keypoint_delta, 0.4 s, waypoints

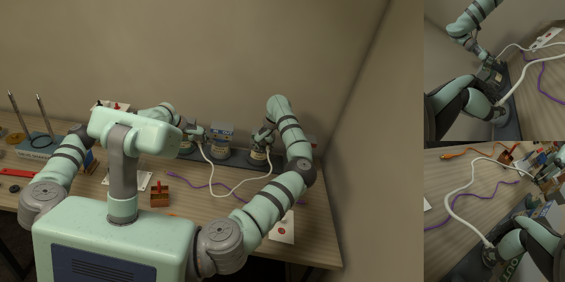R 266 703 844, 46 89 2, -88 46 8, 9, tips 11 25 105, 20 46 105, 5 48 106. L 2 697 845, 23 97 12, -95 24 -17, 10, tips 12 -26 105, 20 -47 106, 5 -49 105. Base. Camera 850, 4 62 78, 100 -7 0

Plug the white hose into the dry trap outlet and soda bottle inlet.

R500500500492504501508496499t501514496i499494498m499491496 L519502500535493494516494479t500486496i499507497m500508496
